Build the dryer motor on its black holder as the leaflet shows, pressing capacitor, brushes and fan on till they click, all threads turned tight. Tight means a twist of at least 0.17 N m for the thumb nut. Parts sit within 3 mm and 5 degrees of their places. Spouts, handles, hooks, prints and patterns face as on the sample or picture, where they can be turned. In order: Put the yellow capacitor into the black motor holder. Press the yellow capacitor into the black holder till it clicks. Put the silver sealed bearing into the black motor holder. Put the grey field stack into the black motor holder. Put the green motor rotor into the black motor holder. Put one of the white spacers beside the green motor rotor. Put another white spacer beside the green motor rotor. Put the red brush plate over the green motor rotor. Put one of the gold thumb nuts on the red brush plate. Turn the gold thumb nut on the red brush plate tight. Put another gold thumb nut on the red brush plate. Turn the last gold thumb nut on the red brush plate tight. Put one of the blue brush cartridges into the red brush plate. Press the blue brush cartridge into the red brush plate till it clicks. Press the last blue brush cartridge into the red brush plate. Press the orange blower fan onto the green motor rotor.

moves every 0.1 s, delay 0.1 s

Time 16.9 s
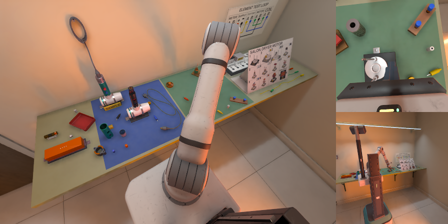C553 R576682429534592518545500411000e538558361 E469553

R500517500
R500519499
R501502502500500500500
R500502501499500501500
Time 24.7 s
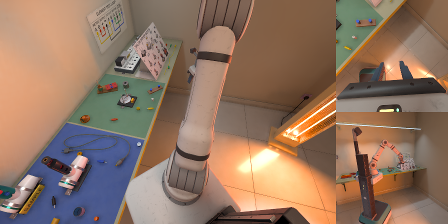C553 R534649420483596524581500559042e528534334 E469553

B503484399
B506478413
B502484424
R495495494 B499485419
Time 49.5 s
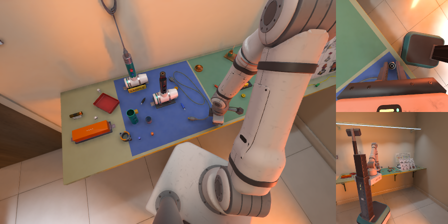C563 R566686330520598496479500402020e553538314 E528563

hold
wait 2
R500492500
R501483501
R505470507500497499500
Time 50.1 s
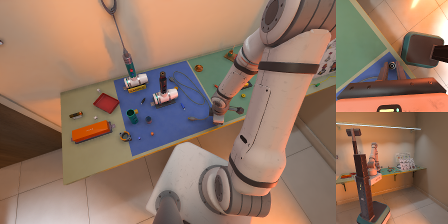C563 R566683330520598496479500402020e553535311 E528563

R511463515500494498500
R522465531500490496500
R532473544499488495500
R538481554499487494500
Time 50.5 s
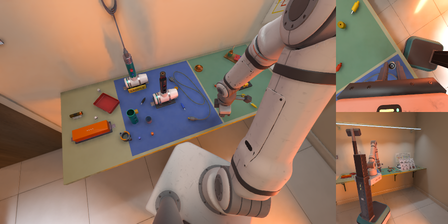C563 R574670341525597498490501400020e555530303 E528563

R539484556500487495500
R539484555500486496500
R539483555500486498500
R538483555500486499500
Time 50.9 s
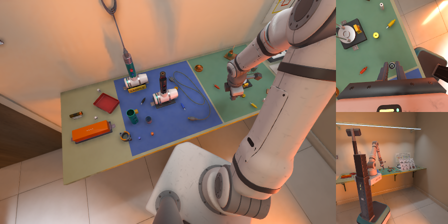C563 R589664363529596503509500400020e561533307 E528563

R537482554501487500500
R536480553500487502500
R536478553500486503500
R535478553499486504500
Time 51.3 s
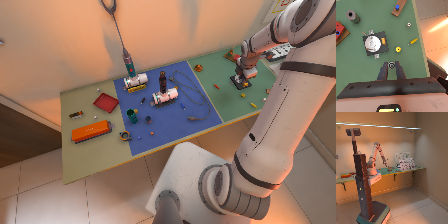C563 R604656385526596507527500404020e568539313 E528563

R534481551499486504500
R529495543499488504500
R522510533500490503500
R512518518500493501500
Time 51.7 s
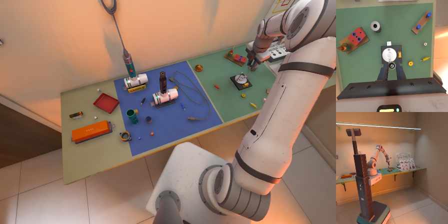C563 R615653402519598509542500409020e576550321 E528563

R504516508500496500500
R500510501
hold
hold
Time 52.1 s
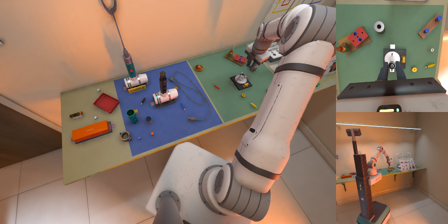C563 R616658404519598510545500411020e577553324 E528563

hold
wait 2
R500507500
R500516500
R499528500
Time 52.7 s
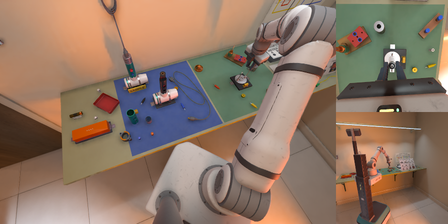C563 R616661404519598510545500411020e578555325 E528563

R499534500
R499535500
R500531500
R500523500
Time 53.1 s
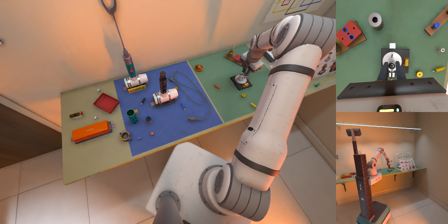C563 R616674404519598510545500411020e579561329 E528563

R500515499
R500507499
hold
R500500500
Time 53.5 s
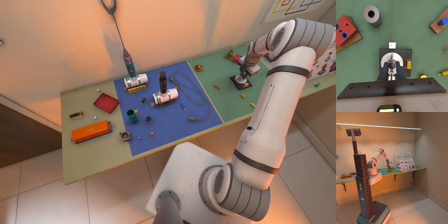C563 R616678404519598510545500411020e580564330 E528563

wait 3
R499501500
R499503500
R500505500
R500505500
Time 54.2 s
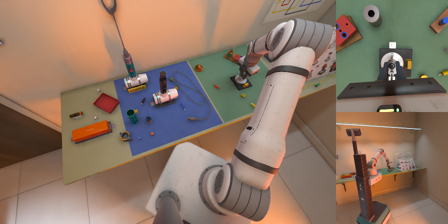C563 R616679404519598510545500411020e580564330 E528563

R500506500
R500506500
R500508499
R500510500
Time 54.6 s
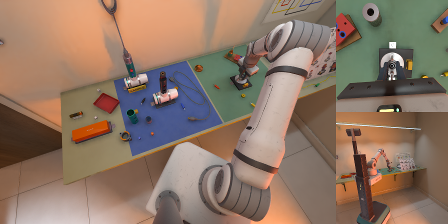C563 R616680405519598510545501411020e580565331 E528563

R500512500
R500514499
R500516499
R500518499
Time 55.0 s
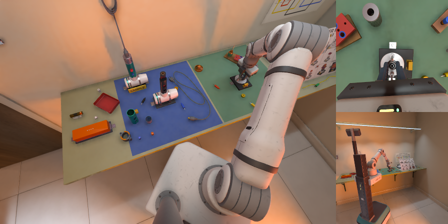C563 R617681405520597511545501411020e580566332 E528563

R500519499
R501502502500500500500
R500502501499500501500
hold
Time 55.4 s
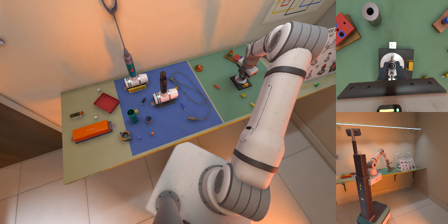C563 R616681405520597511545501411020e580565331 E528563

R500502500
hold
hold
R500501499
R500500499500500501510
